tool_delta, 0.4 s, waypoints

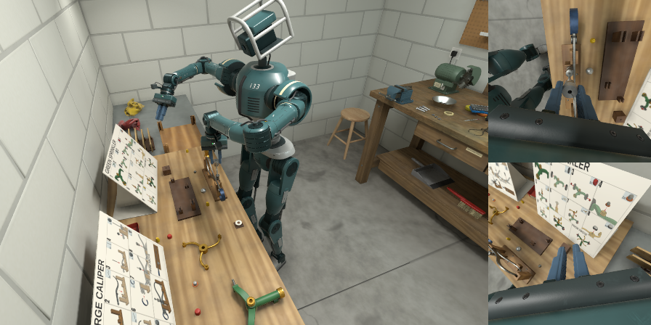R -447 619 1263, -27 72 -64, -92 1 40, 13. L -144 711 1003, -1 100 0, -100 -1 -10, 24. Base. Camera 896, -1 58 81, 100 2 0

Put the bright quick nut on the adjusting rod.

R500500500 L500500504500500500476 B500500500
